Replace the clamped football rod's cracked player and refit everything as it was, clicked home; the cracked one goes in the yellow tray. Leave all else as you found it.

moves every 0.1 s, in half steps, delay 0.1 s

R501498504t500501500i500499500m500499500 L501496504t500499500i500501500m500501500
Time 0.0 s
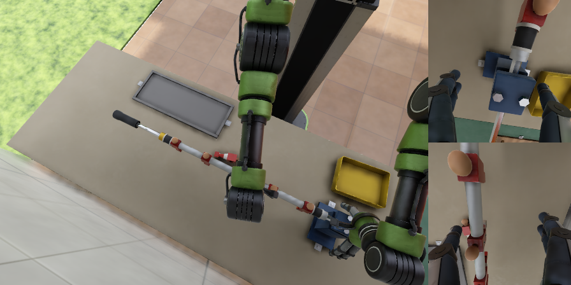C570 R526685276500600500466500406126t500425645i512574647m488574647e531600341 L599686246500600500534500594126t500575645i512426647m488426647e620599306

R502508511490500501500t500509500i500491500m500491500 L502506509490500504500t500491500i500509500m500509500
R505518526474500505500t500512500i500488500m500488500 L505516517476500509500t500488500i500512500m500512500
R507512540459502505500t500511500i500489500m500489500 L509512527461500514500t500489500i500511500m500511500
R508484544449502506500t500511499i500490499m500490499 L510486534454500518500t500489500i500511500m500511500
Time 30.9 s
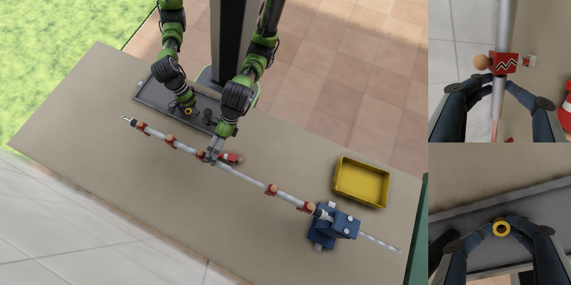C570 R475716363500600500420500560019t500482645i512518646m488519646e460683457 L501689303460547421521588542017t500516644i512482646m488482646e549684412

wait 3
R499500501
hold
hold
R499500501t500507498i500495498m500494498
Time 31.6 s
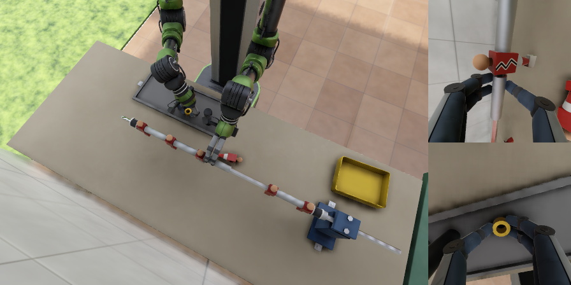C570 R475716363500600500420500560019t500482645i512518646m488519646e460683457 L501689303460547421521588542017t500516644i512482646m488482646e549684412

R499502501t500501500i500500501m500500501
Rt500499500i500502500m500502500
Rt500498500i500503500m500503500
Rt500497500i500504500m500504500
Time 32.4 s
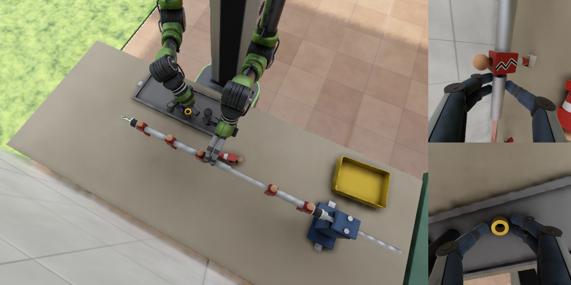C570 R474712363502600501421501561048t500467645i512531647m488533647e459683456 L501689303460547421521588542017t500516644i512482646m488482646e549684412

R402428511511532450500
R373440516514542436500m500499500
R363446517517546430500i500501500
R362448518516546429500
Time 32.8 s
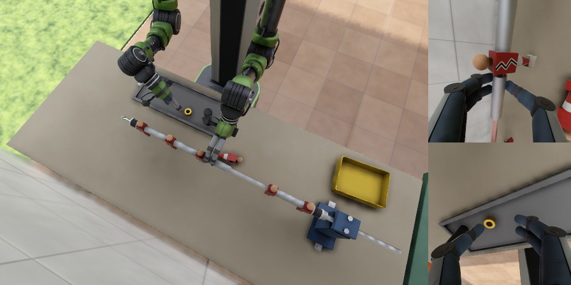C570 R457701365534594504439519577052t500465645i512533647m488534647e451682454 L501689303460547421521588542017t500516644i512482646m488482646e549684412

R362450518516546429500
R363452519516546429500
R365452518517546430500
R375458509517546430500
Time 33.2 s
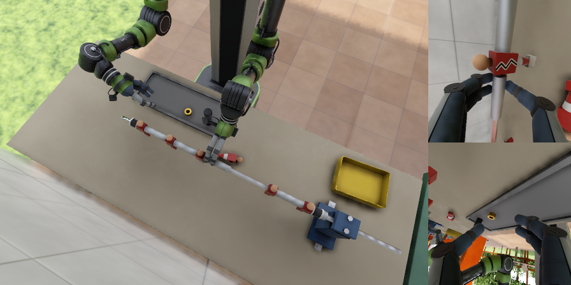C570 R435693367570572498473529592052t500465645i512534647m488534647e439680453 L501689303460547421521588542017t500516644i512482646m488482646e549684412

R387468495517548430500
R406480475517548430500
R424492456516548429500
R441502435514546430500
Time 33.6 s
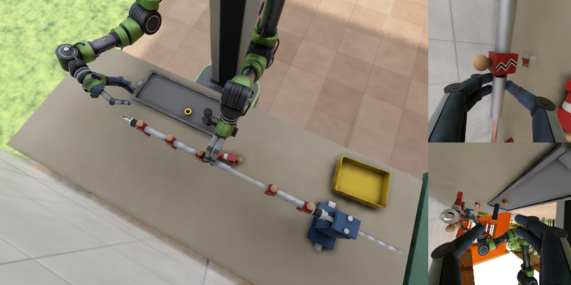C570 R418688364590539481510523597052t500465645i512534647m488534647e430677452 L501689303460547421521588542017t500516644i512482646m488482646e549684412

R457512423516546431500
R481516411516544437500
R508516411514540444500
R536510424509526462500
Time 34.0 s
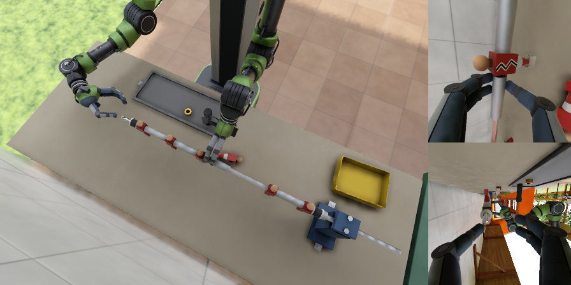C570 R413689349592507461539505592052t500465645i512534647m488534647e428675450 L501689303460547421521588542017t500516644i512482646m488482646e549684412

R553506446
R547500468
R529500487
R511498498500502500500
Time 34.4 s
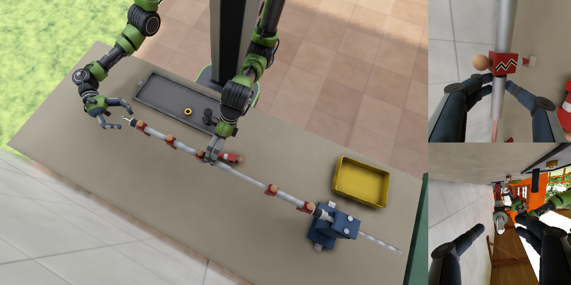C570 R420689342589500455545500589052t500465645i512534647m488534647e432676449 L501689303460547421521588542017t500516644i512482646m488482646e549684412

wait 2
R501498501
hold
R503498500t500504500i500496500m500495500
R514498495t500505500i500495500
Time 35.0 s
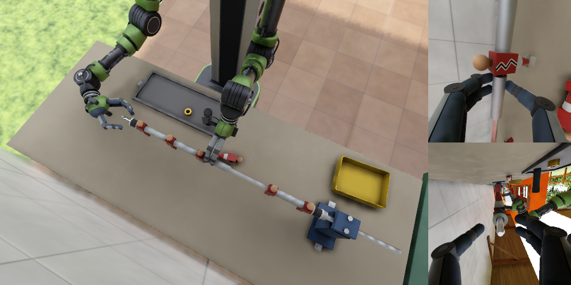C570 R420690342589500455545500589052t500465645i512534647m488534647e432677449 L501689303460547421521588542017t500516644i512482646m488482646e549684412

R526500487i500495500m500495500
R533500483t500505500i500495500m500494500
R532500484t500505500i500495500m500494500
R523498490t500505500i500495500m500494500
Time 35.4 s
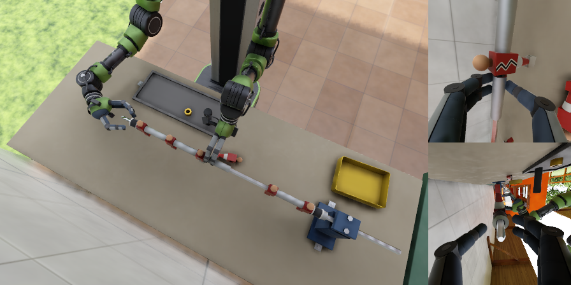C570 R424690340589500455545500589039t500471645i512528647m488527647e434677449 L501689303460547421521588542017t500516644i512482646m488482646e549684412

Rt500505500i500495500m500494500
Rt500505500i500495500m500494500
Rt500505500i500495500m500494500
Rt500505500i500495500m500494500
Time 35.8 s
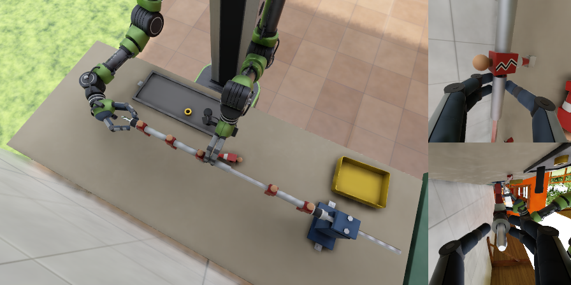C570 R426690339589500455545500589027t500477645i512522647m488521647e435677449 L501689303460547421521588542017t500516644i512482646m488482646e549684412

Rt500499500i500495500m500499499
Rt500502499i500498499m500497498
Rt500506498i500497499m500495498
Rt500509497i500496498m500494498
